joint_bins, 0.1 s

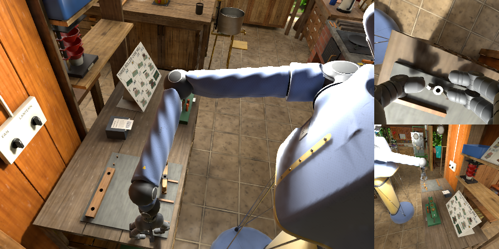R joints 79 -3 -111 91 -69 -13 157, 590 234 27, 3 2 -100, 89 46 4, 34, tips 0 -29 159, 15 28 160, -15 28 160. Torso joints 900. Base. Camera 396 560 1116, 16 -67 -73, -95 -31 7

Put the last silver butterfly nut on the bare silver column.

128 128 126 127 130 128 128 57 128 128 128 128 128 128 128 128 128 129 128 128 128
